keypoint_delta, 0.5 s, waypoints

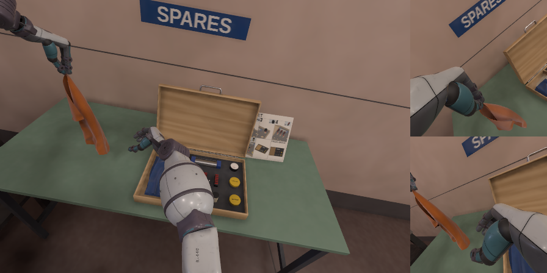R -220 620 599, -82 57 9, 11 0 99, 49, tips 21 24 153, 30 93 154, 6 93 154. L -511 397 749, -1 100 1, -32 0 -95, 0, tips 21 -54 152, 31 -66 156, 7 -52 149. Base. Camera 928, 9 67 74, 99 -13 0

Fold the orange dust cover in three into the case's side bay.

R499499500501502500502502500t500500500m500499500 L503484481497499495503500502t506466482i496532485m500503498 B500500500
